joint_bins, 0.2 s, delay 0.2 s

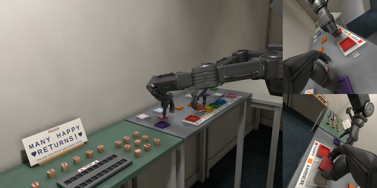R joints 80 7 -94 94 66 -51 24, 435 167 64, -1 -1 -100, 35 94 -2, 37, tips 13 14 104, 19 64 105, 5 64 105, -8 34 48, -18 34 43. L joints 89 61 -105 76 132 -64 -81, 525 326 58, -1 0 -100, -15 99 0, 68, tips 12 1 105, 20 -79 105, 5 -80 105, -8 -34 55, -17 -33 50. Torso joints 707. Base. Camera -230 1364 555, 64 -71 -29, -75 -66 -5

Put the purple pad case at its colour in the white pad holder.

117 119 137 108 143 123 85 69 128 128 128 128 128 128 128 128 128 128 128 128 128 128 128 125 122 127 116 131 119 115 214 128 128 128 128 128 128 128 128 128 128 128 128 128 128 128 128 128 128 128
